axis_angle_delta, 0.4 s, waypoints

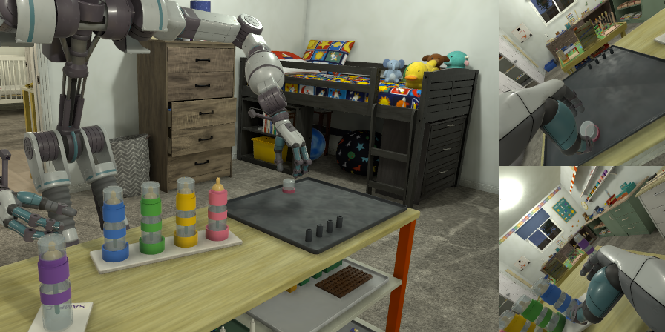R 496 -307 103, 65 72 -25, 74 -67 0, 73, tips 21 11 153, 30 105 155, 6 104 154. L 523 475 87, 0 0 -100, -100 5 0, 58, tips 21 -18 153, 30 -97 155, 6 -97 154. Base. Camera 1442 -705 509, -66 70 -27, 72 69 4

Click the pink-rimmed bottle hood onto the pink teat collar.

right position: 0.0 0.0 0.0; gripper: 7.3; thumb: 0.0 0.0 0.0; index: 0.0 0.1 0.0; middle: 0.0 0.0 0.0
left position: -0.1 -0.1 -4.9; gripper: 5.9; thumb: 0.0 0.0 0.0; index: 0.0 0.0 0.0; middle: 0.0 0.0 0.0
base: 0.0 0.0 0.0
